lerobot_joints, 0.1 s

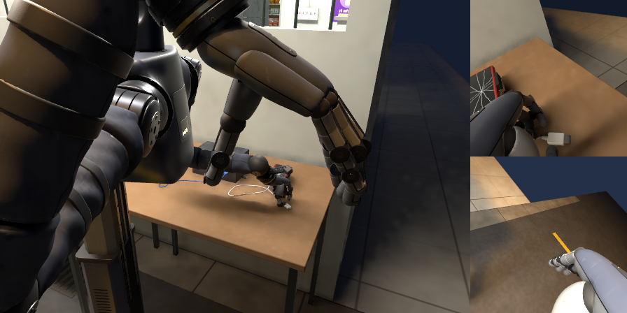R joints -11 80 73 119 96 -115 21, 306 -456 538, 0 0 -100, 100 0 0, 96, tips 15 -12 123, 21 106 124, 4 106 125, -13 107 122, -28 104 102. L joints -16 22 -5 111 -14 -66 84, 425 339 14, 26 -15 -95, -51 -86 0, 17, tips 17 -25 106, 17 -70 108, 7 -43 74, -10 -40 66, -21 -39 59. Torso joints 845. Base. Camera 281 -720 675, -5 91 -41, 100 6 2
{"right_j1.pos": -10.7, "right_j2.pos": 79.9, "right_j3.pos": 73.3, "right_j4.pos": 119.0, "right_j5.pos": 96.4, "right_j6.pos": -115.2, "right_j7.pos": 21.4, "right_grip.pos": 100, "right_thumb_x.pos": 14.9, "right_thumb_y.pos": -12.0, "right_thumb_z.pos": 123.1, "right_index_x.pos": 21.1, "right_index_y.pos": 105.7, "right_index_z.pos": 124.2, "right_middle_x.pos": 3.9, "right_middle_y.pos": 106.2, "right_middle_z.pos": 125.3, "right_ring_x.pos": -12.5, "right_ring_y.pos": 106.7, "right_ring_z.pos": 121.6, "right_little_x.pos": -28.2, "right_little_y.pos": 104.4, "right_little_z.pos": 102.2, "left_j1.pos": -16.2, "left_j2.pos": 21.6, "left_j3.pos": -5.2, "left_j4.pos": 110.8, "left_j5.pos": -13.8, "left_j6.pos": -66.4, "left_j7.pos": 84.2, "left_grip.pos": 18, "left_thumb_x.pos": 17.3, "left_thumb_y.pos": -24.6, "left_thumb_z.pos": 106.4, "left_index_x.pos": 16.9, "left_index_y.pos": -69.5, "left_index_z.pos": 107.7, "left_middle_x.pos": 6.6, "left_middle_y.pos": -43.5, "left_middle_z.pos": 74.4, "left_ring_x.pos": -9.8, "left_ring_y.pos": -39.9, "left_ring_z.pos": 66.1, "left_little_x.pos": -21.4, "left_little_y.pos": -39.4, "left_little_z.pos": 59.1, "t1.pos": 845.0, "forward.pos": 0.0, "left.pos": 0.0, "turn_left.pos": 0.0}

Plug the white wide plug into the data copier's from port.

{"right_j1.pos": -10.7, "right_j2.pos": 79.8, "right_j3.pos": 73.2, "right_j4.pos": 118.9, "right_j5.pos": 96.4, "right_j6.pos": -115.2, "right_j7.pos": 21.3, "right_grip.pos": 100, "right_thumb_x.pos": 14.9, "right_thumb_y.pos": -11.9, "right_thumb_z.pos": 123.1, "right_index_x.pos": 21.1, "right_index_y.pos": 105.6, "right_index_z.pos": 124.2, "right_middle_x.pos": 3.9, "right_middle_y.pos": 106.2, "right_middle_z.pos": 125.3, "right_ring_x.pos": -12.6, "right_ring_y.pos": 106.7, "right_ring_z.pos": 121.6, "right_little_x.pos": -28.2, "right_little_y.pos": 104.3, "right_little_z.pos": 102.2, "left_j1.pos": -17.5, "left_j2.pos": 27.0, "left_j3.pos": -5.6, "left_j4.pos": 110.7, "left_j5.pos": -6.5, "left_j6.pos": -60.3, "left_j7.pos": 79.0, "left_grip.pos": 17, "left_thumb_x.pos": 17.3, "left_thumb_y.pos": -24.7, "left_thumb_z.pos": 106.4, "left_index_x.pos": 17.1, "left_index_y.pos": -69.7, "left_index_z.pos": 107.7, "left_middle_x.pos": 6.6, "left_middle_y.pos": -43.5, "left_middle_z.pos": 74.1, "left_ring_x.pos": -9.9, "left_ring_y.pos": -40.0, "left_ring_z.pos": 65.9, "left_little_x.pos": -20.7, "left_little_y.pos": -39.6, "left_little_z.pos": 59.4, "t1.pos": 845.1, "forward.pos": 0.0, "left.pos": 0.0, "turn_left.pos": 0.0}
